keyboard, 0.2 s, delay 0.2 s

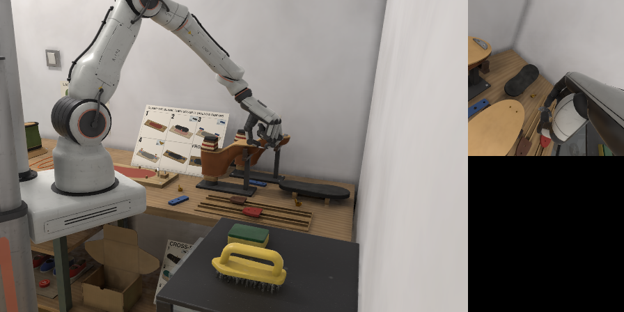R 122 370 1335, -2 100 -2, 98 1 -20, 4, tips 24 48 155, 25 82 158, 9 63 93, -14 60 82, -31 58 75. Base. Camera 577, 1 29 96, 100 -5 0

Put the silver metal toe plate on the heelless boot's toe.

> a6 w26 i1 x4
